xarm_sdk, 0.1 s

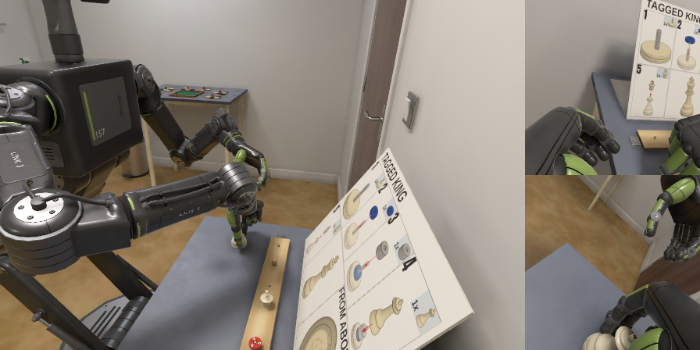R 461 -88 26, 1 0 -100, -10 99 0, 23, tips 13 27 124, 24 64 125, 6 65 126, -10 40 60, -21 39 55. L 447 59 97, 7 -78 -62, -100 -9 0, 42, tips 15 -19 124, 21 -75 125, 4 -75 125, -12 -76 122, -28 -78 109. Base. Camera 627 -681 481, -17 89 -43, 98 20 2
right.set_servo_cartesian([460.8, -87.8, 26.1, 180.0, 0.5, -174.3])
right.set_gripper_position(204)
right.move_thumb(12.8, 26.6, 124.0)
right.move_index(24.2, 64.1, 125.3)
right.move_middle(6.2, 65.2, 125.5)
right.move_ring(-9.7, 39.6, 60.2)
right.move_little(-21.1, 39.3, 54.5)
left.set_servo_cartesian([446.8, 58.6, 96.7, 179.8, -51.9, -85.0])
left.set_gripper_position(368)
left.move_thumb(15.2, -18.7, 124.3)
left.move_index(21.0, -75.1, 125.3)
left.move_middle(4.1, -75.3, 125.3)
left.move_ring(-12.4, -76.0, 121.8)
left.move_little(-27.7, -77.6, 109.3)
base.move(0.0, 0.0, 0.0)

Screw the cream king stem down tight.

right.set_servo_cartesian([459.0, -89.0, 16.4, 180.0, 0.5, -198.3])
right.set_gripper_position(75)
right.move_thumb(18.2, 56.9, 113.2)
right.move_index(22.1, 49.3, 120.4)
right.move_middle(5.6, 50.8, 119.4)
right.move_ring(-9.7, 40.6, 57.2)
right.move_little(-21.1, 40.3, 52.5)
left.set_servo_cartesian([446.9, 58.5, 96.7, 179.7, -51.9, -84.9])
left.set_gripper_position(371)
left.move_thumb(15.4, -18.2, 124.4)
left.move_index(20.9, -75.6, 125.2)
left.move_middle(4.1, -74.8, 125.2)
left.move_ring(-12.5, -76.7, 121.7)
left.move_little(-27.7, -77.5, 109.3)
base.move(-0.1, 0.2, 0.0)
